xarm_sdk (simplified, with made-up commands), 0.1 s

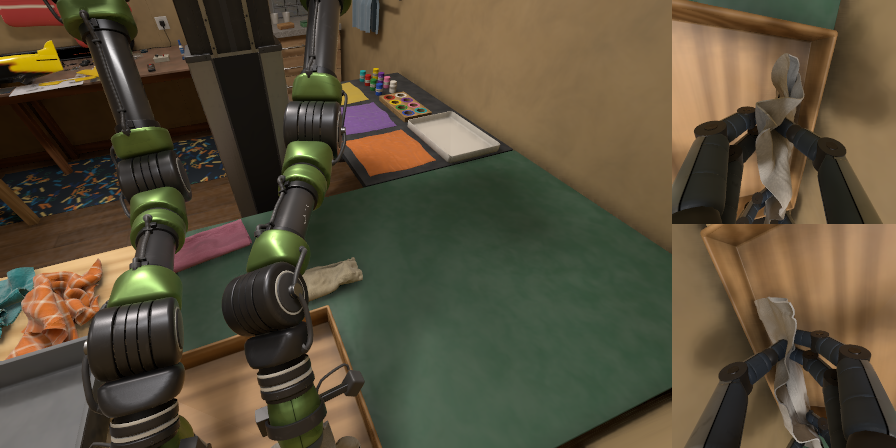R 773 -201 97, 26 0 -97, -95 17 -26, 0, tips 0 -1 144, 12 16 144, -12 11 149. L 777 -53 99, 26 0 -97, 97 1 26, 0, tips 0 -3 143, 12 -18 144, -12 -12 148. Base. Camera 860 -27 600, -69 21 -70, 32 95 -4
right.set_servo_cartesian([773.3, -201.0, 96.8, -165.2, 2.3, -99.3])
right.set_gripper_position(0)
right.move_thumb(0.0, -1.2, 144.4)
right.move_index(11.5, 16.5, 144.1)
right.move_middle(-11.5, 10.8, 148.7)
left.set_servo_cartesian([776.8, -53.3, 98.8, 165.1, 0.3, 90.4])
left.set_gripper_position(0)
left.move_thumb(0.0, -3.1, 142.7)
left.move_index(11.5, -17.8, 143.6)
left.move_middle(-11.5, -12.4, 148.2)
base.move(0.0, 0.0, 0.0)

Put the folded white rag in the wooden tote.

right.set_servo_cartesian([771.4, -201.6, 92.7, -165.2, 2.3, -99.3])
right.move_thumb(0.0, 23.2, 128.5)
right.move_index(11.5, 4.8, 139.6)
right.move_middle(-11.5, -17.3, 134.6)
left.set_servo_cartesian([775.1, -53.1, 94.7, 165.1, 0.3, 90.4])
left.move_thumb(0.0, -23.1, 128.6)
left.move_index(11.5, -10.5, 141.6)
left.move_middle(-11.5, 15.6, 135.0)
